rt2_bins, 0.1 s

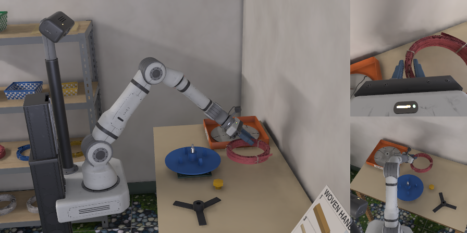R 758 17 92, 70 -39 -60, -49 -87 -1, 26. Base. Camera 45 -1660 1002, 19 90 -40, 97 -23 -4

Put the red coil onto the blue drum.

0 114 131 140 129 127 130 254 128 128 128
